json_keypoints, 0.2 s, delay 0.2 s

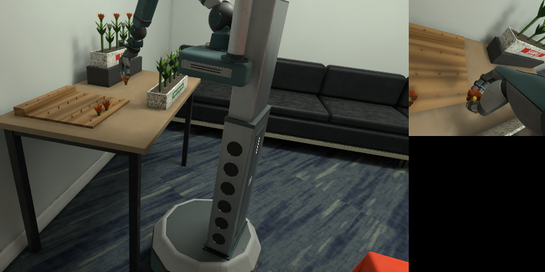R 575 -72 903, -17 22 -96, 88 -41 -25, 25, tips 16 27 124, 24 67 125, 6 69 125. Base. Camera -341 1052 1281, 34 -84 -43, -90 -42 11
{"arm": {"points": [595.8, -98.6, 1018.5, 555.0, -63.0, 909.0, 594.8, -81.7, 897.5], "thumb": [15.8, 27.2, 124.0], "index": [23.9, 66.8, 125.3], "middle": [6.4, 68.6, 124.9]}, "base": [0.0, 0.0, 0.000]}

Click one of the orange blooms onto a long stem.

{"arm": {"points": [546.6, -127.8, 1103.0, 514.9, -93.3, 991.6, 540.0, -107.5, 984.0], "thumb": [15.9, 37.8, 121.0], "index": [23.3, 62.2, 124.3], "middle": [6.5, 61.9, 122.9]}, "base": [-0.1, 0.0, 0.000]}
